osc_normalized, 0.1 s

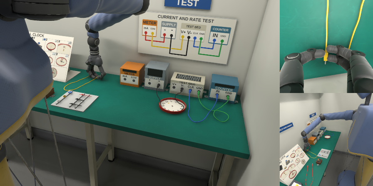R 850 -61 1, 4 -1 -100, 39 92 0, 4, tips 0 -16 158, 15 9 159, -15 13 159. Base. Camera -487 -603 660, 87 15 -47, 19 -98 4

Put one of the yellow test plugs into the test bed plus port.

[0.000, 0.000, 0.000, 0.000, 0.000, 0.000, 1.00, 0.000, 0.000, 0.000, 0.000, 0.000, 0.000, 0.000, 0.000, 0.000, 0.000, 0.000, 0.000]
